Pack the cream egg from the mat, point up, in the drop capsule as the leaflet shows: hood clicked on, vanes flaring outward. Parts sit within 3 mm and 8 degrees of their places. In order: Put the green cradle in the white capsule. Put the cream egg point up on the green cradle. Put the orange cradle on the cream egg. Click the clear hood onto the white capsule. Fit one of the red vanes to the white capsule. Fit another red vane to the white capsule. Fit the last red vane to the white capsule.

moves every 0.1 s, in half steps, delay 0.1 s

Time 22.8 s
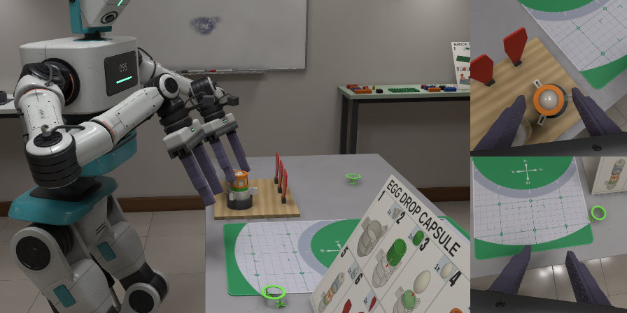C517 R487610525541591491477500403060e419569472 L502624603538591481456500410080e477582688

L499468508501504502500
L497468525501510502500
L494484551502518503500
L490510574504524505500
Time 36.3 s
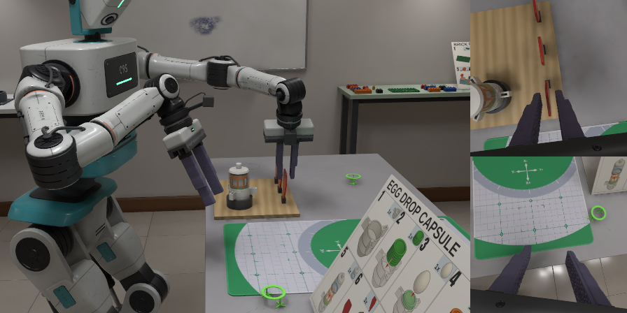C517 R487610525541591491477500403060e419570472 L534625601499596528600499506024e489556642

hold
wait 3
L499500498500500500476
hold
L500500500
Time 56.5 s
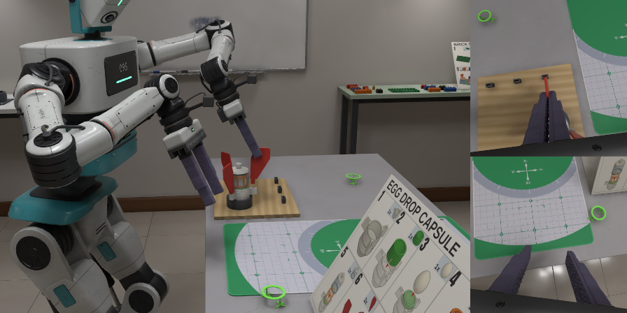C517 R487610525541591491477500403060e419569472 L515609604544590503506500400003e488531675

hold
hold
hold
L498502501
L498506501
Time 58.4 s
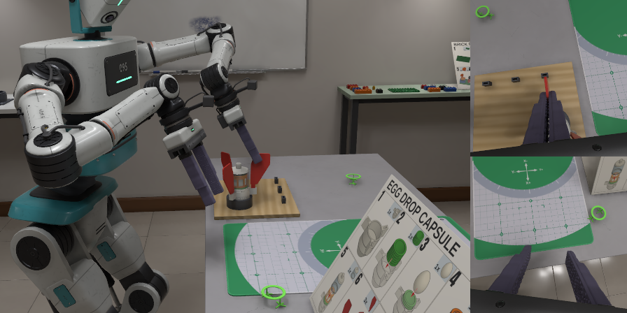C517 R487610525541591491477500403060e419569472 L515613604544590502506500400003e488533675

hold
L498506501
L498512501
L497514500
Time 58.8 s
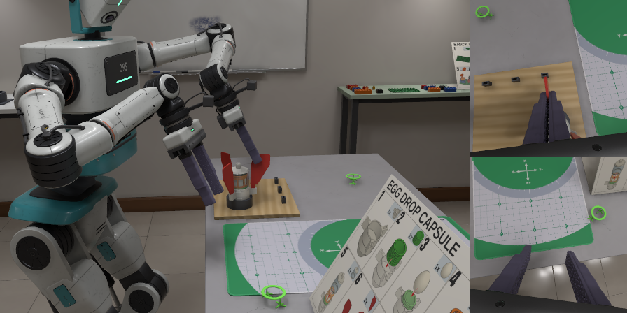C517 R487610525541591491477500403060e419569472 L515614604544590502506500400003e488533675

L497512500
L497508500
hold
hold
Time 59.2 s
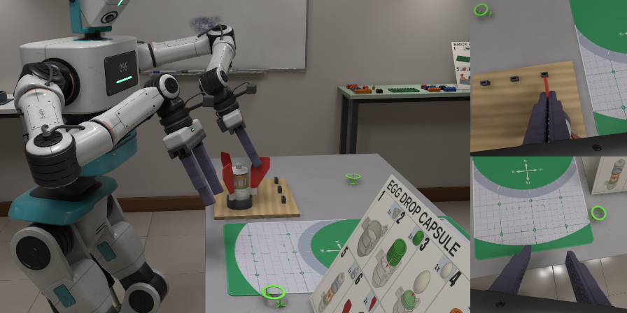C517 R487610525541591491477500403060e419569472 L515616604545589502506500400003e489534674

hold
L497500500501500502521
hold
hold
hold
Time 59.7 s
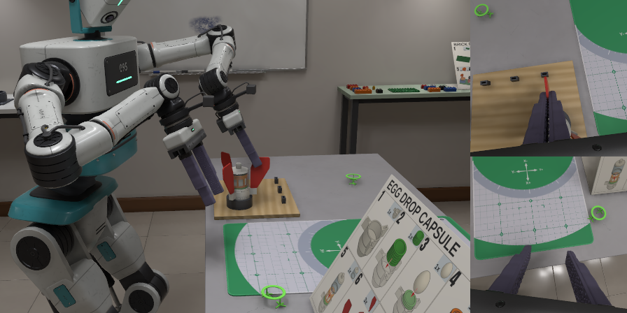C517 R487610525541591491477500403060e419569472 L515616604545589503506500400009e489534674

hold
hold
L501492502
L501478502
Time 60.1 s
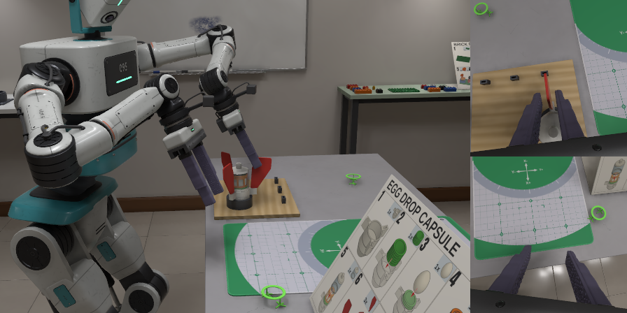C517 R487610525541591491477500403060e419569472 L515616604544590503506500400024e489534674

L497460500
L492444499
L473434498e489460506
L448432498500500503500e486454501
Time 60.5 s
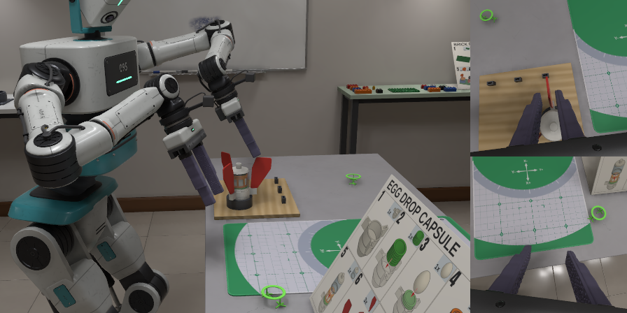C517 R487610525541591491477500403060e419569472 L514608604544590503506500400024e488530675

L436436497
L441446496
L454458496500500503500
L468472497
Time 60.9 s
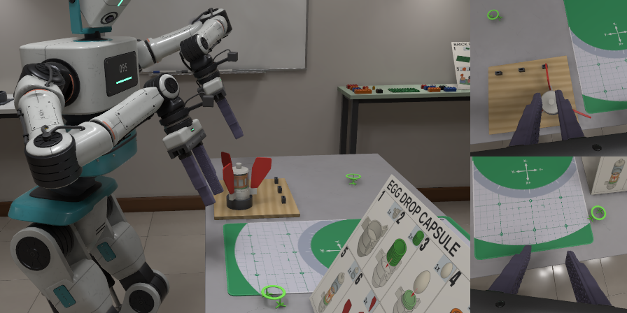C517 R487610525541591491477500403060e419569472 L500593603543590502505500400024e485522675

L480484500
L492494499
hold
hold
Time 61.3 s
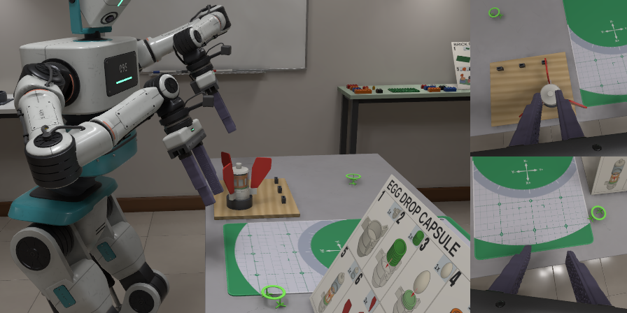C517 R487610525541591491477500403060e419569472 L497590603542591502506499400024e484519675

hold
L500500500
hold
hold
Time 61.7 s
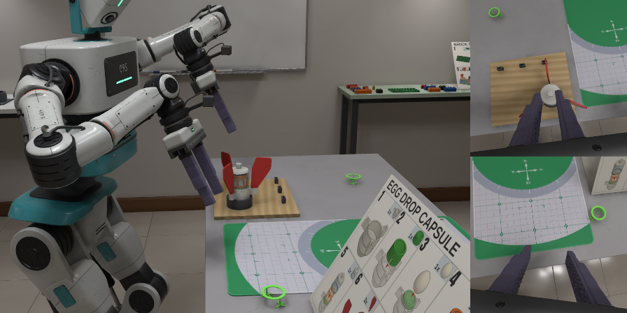C517 R487610525541591491477500403060e419569472 L497590603542591502506500400024e484519674

hold
hold
hold
hold
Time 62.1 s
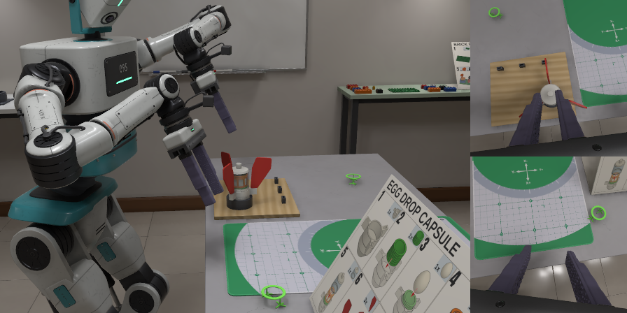C517 R487610525541591491477500403060e419569472 L497590603542591502506500400024e484519674

done
